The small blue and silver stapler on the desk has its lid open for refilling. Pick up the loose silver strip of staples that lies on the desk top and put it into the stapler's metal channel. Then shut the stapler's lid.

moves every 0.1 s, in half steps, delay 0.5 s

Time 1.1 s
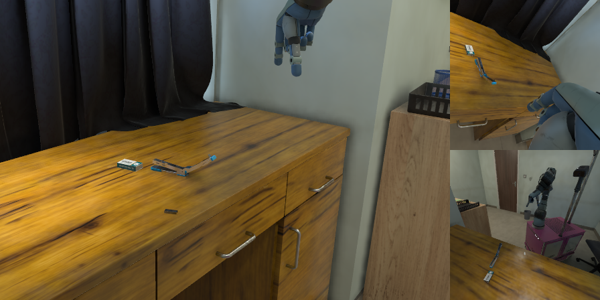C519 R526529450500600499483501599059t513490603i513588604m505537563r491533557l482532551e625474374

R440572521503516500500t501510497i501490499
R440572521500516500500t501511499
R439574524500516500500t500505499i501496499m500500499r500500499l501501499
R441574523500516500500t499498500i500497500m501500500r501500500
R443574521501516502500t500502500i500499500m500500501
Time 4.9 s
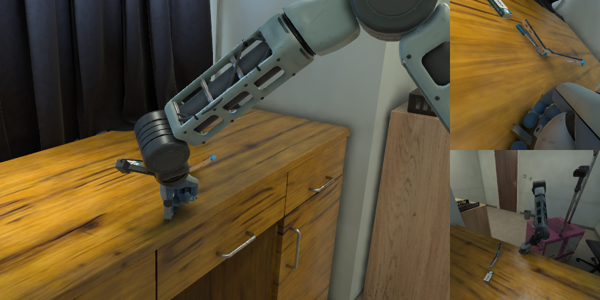C519 R479609472500600500520500598010t515523590i515555591m505536562r491534556l482533550e559500429

R502500499
R502498499t500503501i500497501
R502498499t500505501i500496501
R502498499t500504500i500495500
Rt500503500i500495500
Ri500495500
Ri500495500
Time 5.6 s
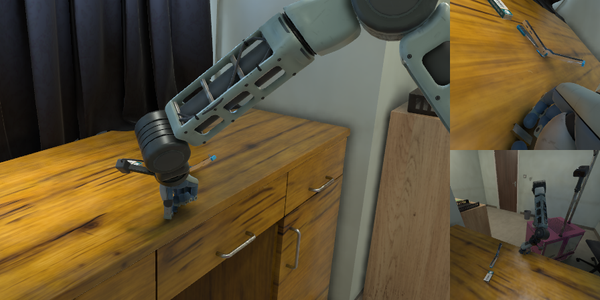C519 R479608472500600500519500598010t514523590i514555591m505536562r491534556l482533550e559500429

Rt500496500i501495500
Ri500497500
Rt500502499i500499499m500500499r500500499l500500499
Rt501506498i501497498m500500497r500500497l501500498
hold
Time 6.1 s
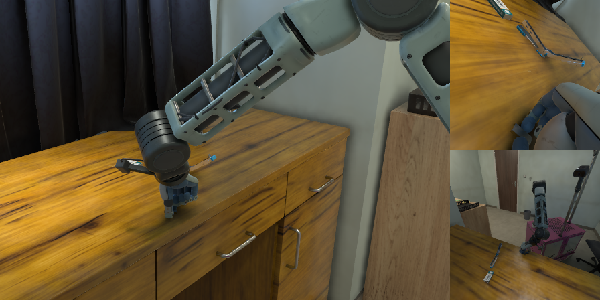C519 R479608472500600500519500598002t514528591i515549592m505536562r491534556l482533550e559500429

R502494499m500500497l501500498
R502490499t500504499m500500497r500500498l500500498
R502486499i500496498r500500498
R502480499m500500497r500500498l500500498
R502466499t500504498r500500498e514490501
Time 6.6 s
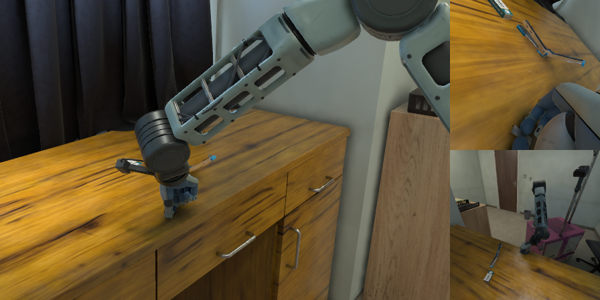C519 R479608472500600500519500598001t515528590i516546591m505536560r491534554l482533549e559500429

R500452500
R502444499m500501499r500501498l501501498
R502442499
R502450499
R502464499
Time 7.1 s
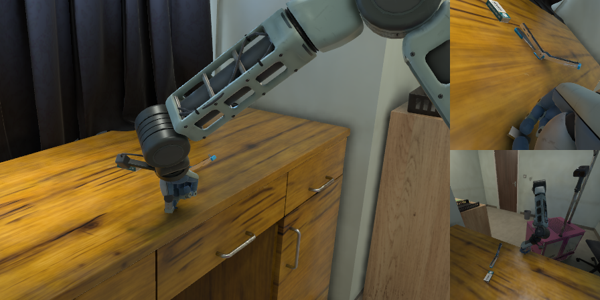C519 R479605472500600500519500598000t515528591i516546591m505536556r492533551l482533546e560499428

R500480497
hold
hold
hold
R501498502500502500500
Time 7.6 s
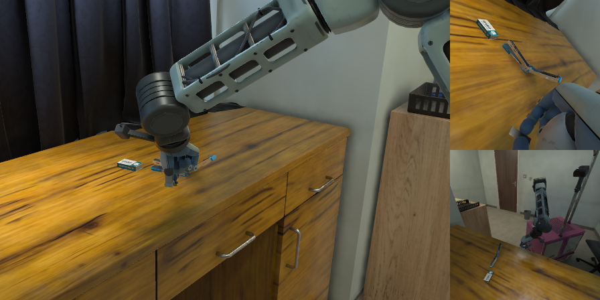C519 R479592472500600500519500598001t514528591i516546591m505537555r492534549l483534544e566495426

R502500512500504500500
R500504528501506502500e488506502
R501508548500508503500e480510498
R499510565501512504500e472516497
R501508580501514504500e465520498
R500504591501514504500e461524496
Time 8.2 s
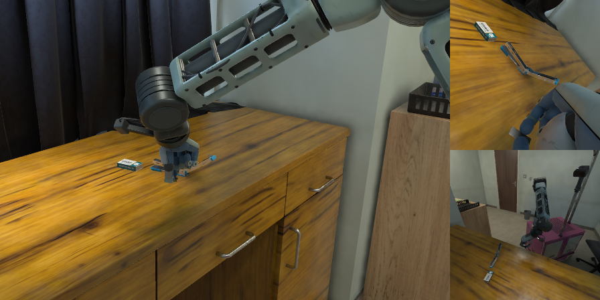C519 R479591472500600500520500598001t514528591i516546591m505537555r492534549l483534544e566495426

R499496597504514505500e456528497
R499486597504512505500e457530499
R497476593504508505500e459532500
R495468585504506505500e462532501
R493466570501504504500e467530501
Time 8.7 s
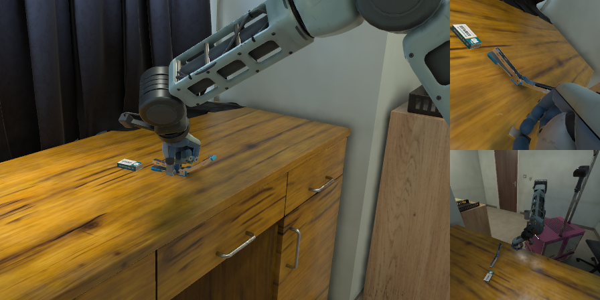C519 R478593490497600500530501595001t514528591i516546591m505537555r492534549l483534544e560498426

R494468552501502504500e476524502
R495474532e486514501
R497486513
R501494502
hold
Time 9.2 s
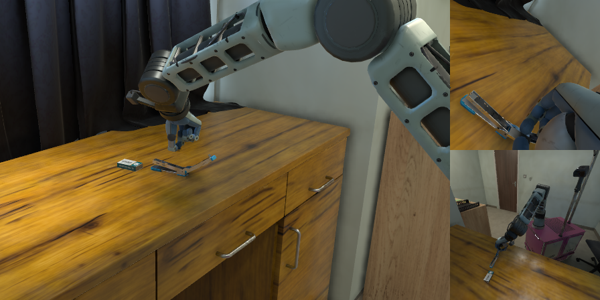C519 R477589515493600503539500592001t514528591i516546591m505537555r492534549l483534544e549507426

hold
R492514506505504506500
R483532517507508512500
R478548521507510515500
R479554522507510515500
R486550514506506511500
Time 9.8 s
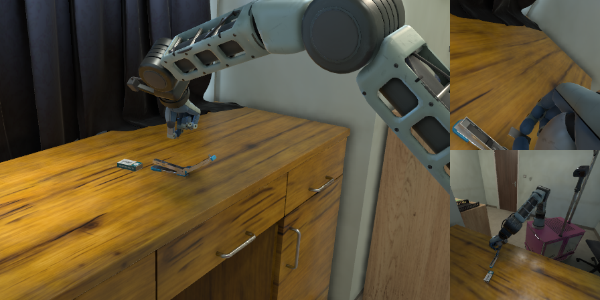C519 R475585522492600503539500592001t514528591i516546591m505537555r492534549l483534544e545510426

R492538506502502506500
R498520501
R503510500
hold
hold
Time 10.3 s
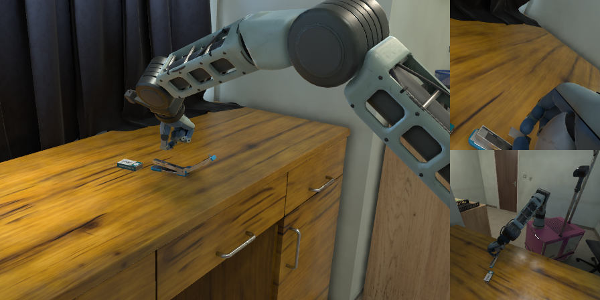C519 R471595526483598509545500589001t514528591i516546591m505537555r492534549l483534544e540516428

hold
R500498500
R500502500
R500504500
R502502499
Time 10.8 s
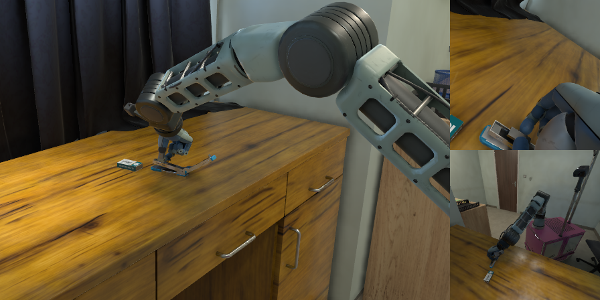C519 R470601527480598510546500589001t514528591i516546591m505537555r492534549l483534544e538519429

R502502499
R502502499
hold
hold
hold
Rt500503499i500498499
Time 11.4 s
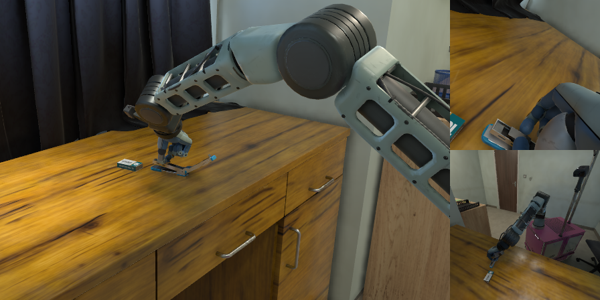C519 R469603528480598510546500589001t514528591i516546591m505537555r492534549l483534544e538520429

Rt500499500i500499500
Rt500498500i500502500
Rt500497500i500503500
Rt500498500i499505500m500500502r500500501l500500501
Rt501500500m500499504r500500503l500499503
Rt500501500m500500505r500499503
Rt500501500i500501500m500500504r500499503
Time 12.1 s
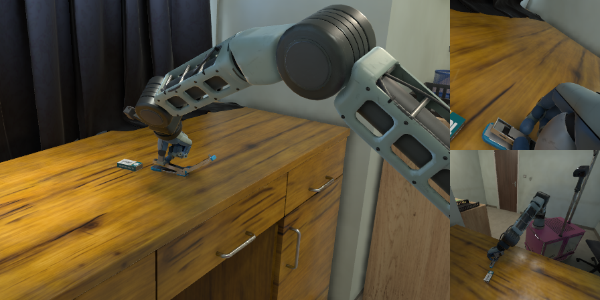C519 R469603528480598510546500589001t514528591i516546591m505537555r492534549l483534544e538520429

Rt499493500i499509500m500499503r500499502l500500501
R502494499t499490499i498512500m500500502r500500502l500500501
R502490499t499490500m500500502l500500501
R502484499501502502500r500500501l500500501
R502480499i500502500r500500501l500500501
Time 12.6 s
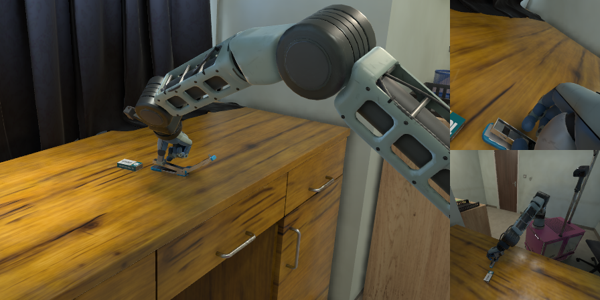C519 R469603528480598510546500589005t515526591i515551591m505536558r492534551l482533546e538520429

R500474497500500500500l500500501
R502474499t500499500r500501501l500500502
R502476499
R502482499
R502486499
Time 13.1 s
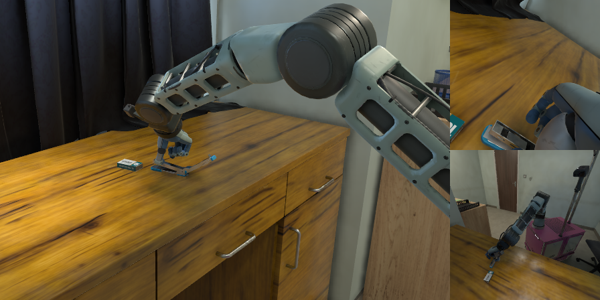C519 R469602528480597510547500588021t513516590i513563592m505536562r492533554l482533548e538519429

hold
hold
hold
R509486495503500503500
R520474489505498509500
